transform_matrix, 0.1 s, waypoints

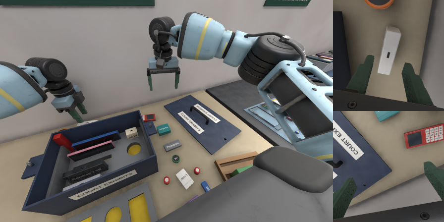R 608 -195 1042, 0 0 -100, 26 97 0, 104. L 660 178 953, 0 0 -100, 98 -19 0, 44. Base. Head -23 43. Camera 194 -32 1306, 67 -29 -68, -39 -92 0
right matrix: -0.967 0.255 0.003 0.608 0.255 0.967 -0.003 -0.195 -0.004 -0.002 -1.000 1.042; gripper: 0.104
left matrix: 0.195 0.981 -0.003 0.660 0.981 -0.195 0.000 0.178 -0.001 -0.003 -1.000 0.953; gripper: 0.044
base: 0.000 0.000 0.000
head: -0.401 0.751

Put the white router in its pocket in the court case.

right matrix: -0.966 0.259 0.002 0.609 0.259 0.966 -0.002 -0.195 -0.002 -0.001 -1.000 1.042
left matrix: 0.186 0.983 0.001 0.660 0.983 -0.186 0.003 0.178 0.004 0.000 -1.000 0.928
base: 0.000 0.000 -0.001
head: -0.398 0.750
